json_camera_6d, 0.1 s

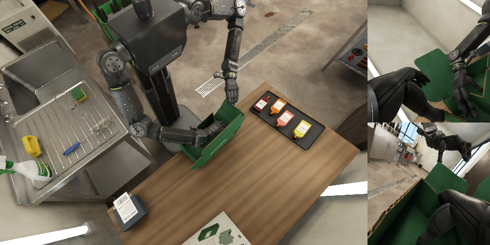R 177 31 991, 20 15 97, 73 -68 -4, 81, tips 8 -17 100, 18 89 104, 3 90 106, -11 90 102, -24 88 86. L 236 -109 903, 5 94 33, 11 -34 94, 69, tips 12 2 105, 17 -79 105, 3 -80 105, -10 -80 102, -23 -81 90. Base. Camera 945, -10 -42 -90
{"right": {"position": [0.177, 0.031, 0.991], "rotation": [-0.655, -0.714, 0.247, 0.729, -0.683, -0.041], "gripper": 0.081, "thumb": [0.008, -0.017, 0.100], "index": [0.018, 0.089, 0.104], "middle": [0.003, 0.090, 0.106], "ring": [-0.011, 0.090, 0.102], "little": [-0.024, 0.088, 0.086]}, "left": {"position": [0.236, -0.109, 0.903], "rotation": [-0.993, 0.009, 0.117, 0.107, -0.337, 0.935], "gripper": 0.069, "thumb": [0.012, 0.002, 0.105], "index": [0.017, -0.079, 0.105], "middle": [0.003, -0.080, 0.105], "ring": [-0.010, -0.080, 0.102], "little": [-0.023, -0.081, 0.090]}, "base": [0.000, 0.000, 0.000]}

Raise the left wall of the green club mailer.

{"right": {"position": [0.177, 0.034, 0.997], "rotation": [-0.663, -0.708, 0.241, 0.718, -0.693, -0.061], "gripper": 0.081, "thumb": [0.002, -0.015, 0.100], "index": [0.018, 0.092, 0.103], "middle": [0.003, 0.090, 0.106], "ring": [-0.011, 0.090, 0.102], "little": [-0.024, 0.090, 0.084]}, "left": {"position": [0.187, -0.080, 0.871], "rotation": [-0.993, -0.001, 0.119, 0.112, -0.329, 0.938], "gripper": 0.067, "thumb": [0.014, 0.000, 0.105], "index": [0.017, -0.079, 0.105], "middle": [0.003, -0.079, 0.105], "ring": [-0.010, -0.079, 0.102], "little": [-0.023, -0.081, 0.090]}, "base": [0.000, 0.000, 0.000]}
